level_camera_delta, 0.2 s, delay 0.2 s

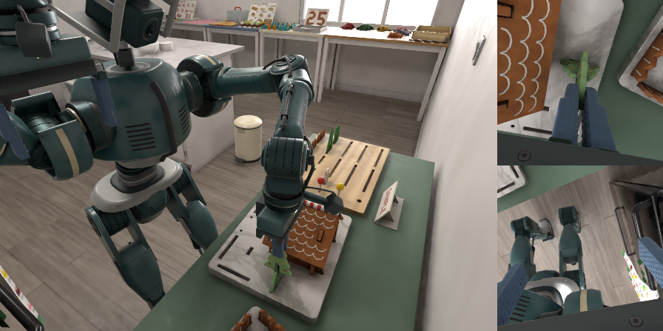R -259 180 362, 0 100 0, -64 0 -77, 110. L 55 442 371, 1 100 -1, -49 0 -87, 6. Base. Camera 573, -1 55 83, 100 1 0

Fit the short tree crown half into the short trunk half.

R500500500 L500511500500500500494
